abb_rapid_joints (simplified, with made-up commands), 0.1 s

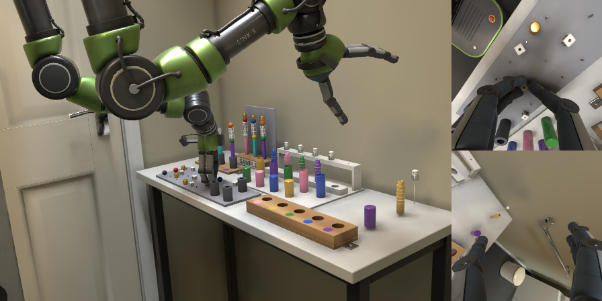R joints 16 2 117 9 -104 13, 578 -349 300, 78 -24 -58, 47 -39 79, 126, tips 0 -75 146, 12 74 147, -12 74 147. L joints -21 4 75 -38 -61 -109, 504 122 25, 0 0 -100, 80 60 0, 4, tips 0 11 145, 12 -9 147, -12 -12 147. Torso joints 779. Base. Camera -174 -952 416, 55 80 -24, 81 -58 -7
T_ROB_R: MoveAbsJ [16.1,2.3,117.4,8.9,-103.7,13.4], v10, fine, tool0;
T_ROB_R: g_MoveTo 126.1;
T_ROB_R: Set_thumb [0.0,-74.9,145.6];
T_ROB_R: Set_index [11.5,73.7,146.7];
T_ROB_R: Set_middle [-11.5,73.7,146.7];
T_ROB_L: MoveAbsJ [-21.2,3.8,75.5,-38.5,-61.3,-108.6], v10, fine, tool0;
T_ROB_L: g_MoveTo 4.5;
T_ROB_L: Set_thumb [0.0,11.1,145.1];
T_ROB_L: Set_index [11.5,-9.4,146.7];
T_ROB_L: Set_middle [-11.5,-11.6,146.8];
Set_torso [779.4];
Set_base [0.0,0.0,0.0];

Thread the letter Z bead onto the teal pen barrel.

T_ROB_R: Set_index [11.5,73.6,146.8];
T_ROB_R: Set_middle [-11.5,73.6,146.8];
T_ROB_L: MoveAbsJ [-21.1,3.8,75.5,-38.6,-61.4,-108.7], v10, fine, tool0;
T_ROB_L: g_MoveTo 0.0;
T_ROB_L: Set_thumb [0.0,6.9,143.7];
T_ROB_L: Set_index [11.5,-6.1,145.4];
T_ROB_L: Set_middle [-11.5,-6.7,145.1];
Set_base [0.0,0.1,0.0];
